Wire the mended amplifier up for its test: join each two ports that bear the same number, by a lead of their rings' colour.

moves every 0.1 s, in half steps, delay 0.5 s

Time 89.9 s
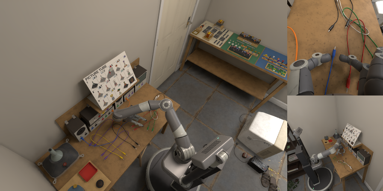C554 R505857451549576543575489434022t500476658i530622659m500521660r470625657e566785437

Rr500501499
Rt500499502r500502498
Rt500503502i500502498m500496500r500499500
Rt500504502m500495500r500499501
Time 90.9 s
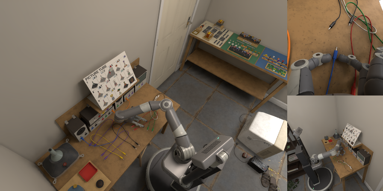C554 R506864453548576544575490435017t500478657i530622660m500519660r470625656e568791440

Rt500502498m500494496r500499501
Rt500510493i500499500m500480486r500496503
Rt500518488i500496503m500470475r500492506
Rt500521486i500493505m500467473r500492506
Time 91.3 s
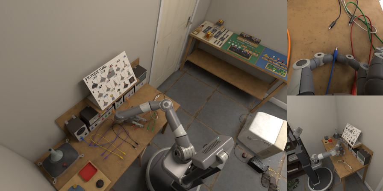C554 R506864452548576544575490435008t500482657i530621660m500513660r470625656e568791440

Rt500522486i500495504m500466472r500492506
Ri500497502r500492506
Ri500499501m500465472
Rt500523485i500498501r500492506
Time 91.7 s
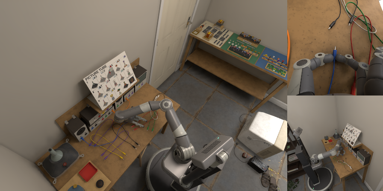C554 R506864452548576544575489435005t500483657i530620661m500511660r470625657e568791440

Ri500497502
Ri500509493r500506495
Ri500514489m500464471r500510491
Ri500514489r500511490
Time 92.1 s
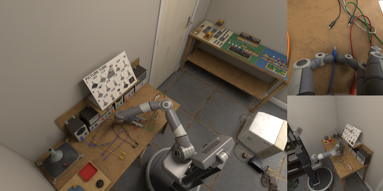C554 R506864452549576543575488435004t500483657i530610669m500511660r470621660e567791440

Ri500511491m500464470r500506494
Rr500499500
Rr500496503
Rr500498502
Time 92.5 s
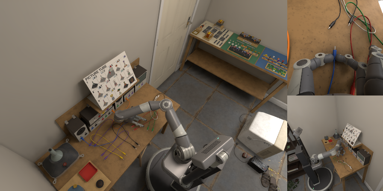C554 R506864452549576543575488435004t500484658i530610669m500511661r470620660e567791440

hold
hold
hold
R503496500
